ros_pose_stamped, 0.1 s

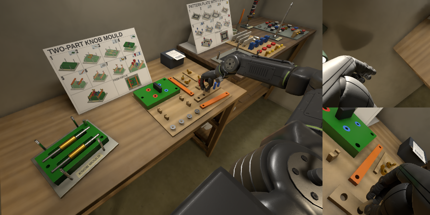R 446 -591 64, 0 0 -100, 100 0 0, 5, tips 13 29 105, 20 47 106, 6 46 106, -8 34 55, -18 33 49. L 477 341 345, 0 0 -100, -100 0 0, 81, tips 13 10 103, 18 -89 104, 3 -90 105, -11 -90 102, -24 -88 86. Base. Head -38 46. Camera 116 -51 538, 55 -43 -72, -62 -78 0
right_pose: {position: {x: 0.4460, y: -0.5905, z: 0.0640}, orientation: {x: -0.706, y: -0.708, z: 0.002, w: 0.001}}
right_gripper: {position: 0.0051}
right_thumb: {thumb_x: 0.0131, thumb_y: 0.0289, thumb_z: 0.1045}
right_index: {index_x: 0.0201, index_y: 0.0471, index_z: 0.1056}
right_middle: {middle_x: 0.0058, middle_y: 0.0461, middle_z: 0.1058}
right_ring: {ring_x: -0.0084, ring_y: 0.0337, ring_z: 0.0545}
right_little: {little_x: -0.0177, little_y: 0.0329, little_z: 0.0491}
left_pose: {position: {x: 0.4767, y: 0.3412, z: 0.3453}, orientation: {x: 0.707, y: -0.707, z: -0.001, w: 0.001}}
left_gripper: {position: 0.0806}
left_thumb: {thumb_x: 0.0126, thumb_y: 0.0103, thumb_z: 0.1033}
left_index: {index_x: 0.0177, index_y: -0.0890, index_z: 0.1043}
left_middle: {middle_x: 0.0034, middle_y: -0.0895, middle_z: 0.1052}
left_ring: {ring_x: -0.0106, ring_y: -0.0901, ring_z: 0.1021}
left_little: {little_x: -0.0237, little_y: -0.0879, little_z: 0.0857}
base: {forward: 0.0000, left: 0.0000, turn_left: 0.000}
head: {pan: -0.669, tilt: 0.797}

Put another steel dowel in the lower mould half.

right_pose: {position: {x: 0.4510, y: -0.5360, z: 0.1000}, orientation: {x: -0.697, y: -0.717, z: 0.002, w: 0.002}}
right_gripper: {position: 0.0000}
right_thumb: {thumb_x: 0.0143, thumb_y: 0.0390, thumb_z: 0.1019}
right_index: {index_x: 0.0191, index_y: 0.0421, index_z: 0.1036}
right_middle: {middle_x: 0.0049, middle_y: 0.0401, middle_z: 0.1028}
right_ring: {ring_x: -0.0084, ring_y: 0.0337, ring_z: 0.0525}
right_little: {little_x: -0.0177, little_y: 0.0328, little_z: 0.0476}
left_pose: {position: {x: 0.4763, y: 0.3415, z: 0.3454}, orientation: {x: 0.707, y: -0.707, z: 0.000, w: 0.001}}
